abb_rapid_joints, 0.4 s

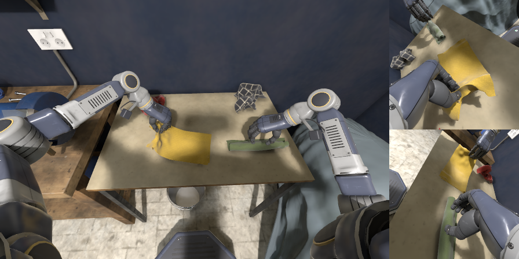R joints 64 53 -58 86 83 -98 -63, 455 -287 901, -1 0 -100, 25 97 0, 40, tips 15 19 125, 21 74 125, 4 74 125, -12 75 122, -28 77 109. L joints 31 82 -89 65 109 -75 -68, 537 113 893, 2 13 -99, 14 98 14, 0, tips 14 -30 124, 18 -44 123, 3 -46 125, -13 -47 121, -27 -49 109. Torso joints 547. Base. Head -3 50. Camera 111 -5 1404, 64 -3 -77, -5 -100 0
T_ROB_R: MoveAbsJ [63.7,53.5,-57.9,86.2,83.3,-98.5,-62.9], vmax, fine, tool0;
T_ROB_R: g_MoveTo 40.2;
T_ROB_R: Set_thumb [15.0,18.9,124.6];
T_ROB_R: Set_index [20.9,74.2,125.4];
T_ROB_R: Set_middle [4.0,74.0,125.0];
T_ROB_R: Set_ring [-12.3,75.2,121.8];
T_ROB_R: Set_little [-27.5,76.9,109.0];
T_ROB_L: MoveAbsJ [31.1,82.1,-89.2,65.4,109.3,-75.1,-67.7], vmax, fine, tool0;
T_ROB_L: g_MoveTo 0.2;
T_ROB_L: Set_thumb [14.1,-29.7,123.6];
T_ROB_L: Set_index [17.9,-44.2,123.1];
T_ROB_L: Set_middle [3.2,-45.7,124.9];
T_ROB_L: Set_ring [-12.6,-47.2,121.5];
T_ROB_L: Set_little [-27.2,-49.2,109.5];
Set_torso [547.3];
Set_base [0.0,0.0,0.0];
Set_head [-3.1,49.9];

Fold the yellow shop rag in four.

T_ROB_R: MoveAbsJ [63.6,53.7,-57.7,86.2,83.4,-98.6,-62.6], vmax, fine, tool0;
T_ROB_R: g_MoveTo 40.1;
T_ROB_R: Set_thumb [14.6,19.1,124.5];
T_ROB_R: Set_index [20.9,74.1,125.4];
T_ROB_R: Set_ring [-12.0,74.7,122.3];
T_ROB_L: MoveAbsJ [30.4,87.4,-87.1,68.9,112.6,-75.2,-59.7], vmax, fine, tool0;
T_ROB_L: g_MoveTo 0.0;
T_ROB_L: Set_thumb [16.8,-49.5,117.5];
T_ROB_L: Set_index [19.3,-36.4,119.8];
T_ROB_L: Set_middle [4.4,-41.3,122.7];
T_ROB_L: Set_little [-27.1,-49.6,109.5];
Set_torso [545.2];
Set_base [-0.1,0.2,0.0];
